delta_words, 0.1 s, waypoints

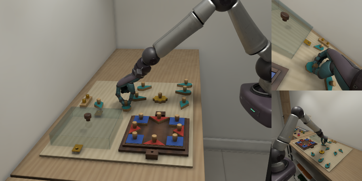R -65 577 1211, 0 100 0, -96 0 27, 10, tips 16 34 124, 24 59 125, 6 59 125, -10 40 63, -21 40 57. Base. Camera 626, -2 40 92, 100 4 0

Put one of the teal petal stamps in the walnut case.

R right 18 up 50 near 28 close 10t501509497i499495498m500494498r500500498l501501498 B499501500
